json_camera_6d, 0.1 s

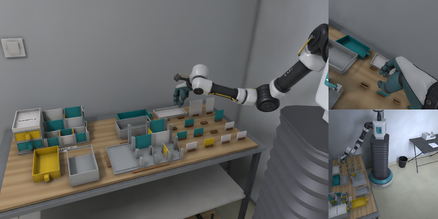R 74 -29 1263, -17 90 41, -38 -44 81, 16, tips 15 31 124, 24 62 126, 6 63 125, -10 40 66, -21 39 60. Base. Camera 692, 3 -89 -44
{"arm": {"position": [0.074, -0.029, 1.263], "rotation": [-0.909, 0.013, -0.416, -0.378, -0.444, 0.813], "gripper": 0.016, "thumb": [0.015, 0.031, 0.124], "index": [0.024, 0.062, 0.126], "middle": [0.006, 0.063, 0.125], "ring": [-0.010, 0.040, 0.066], "little": [-0.021, 0.039, 0.060]}, "base": [0.000, 0.000, 0.000]}

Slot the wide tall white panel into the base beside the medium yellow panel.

{"arm": {"position": [0.110, -0.047, 1.306], "rotation": [-0.911, 0.017, -0.412, -0.378, -0.433, 0.818], "gripper": 0.017, "thumb": [0.015, 0.031, 0.124], "index": [0.024, 0.063, 0.126], "middle": [0.006, 0.063, 0.125], "ring": [-0.010, 0.041, 0.065], "little": [-0.022, 0.039, 0.059]}, "base": [0.000, 0.000, 0.000]}
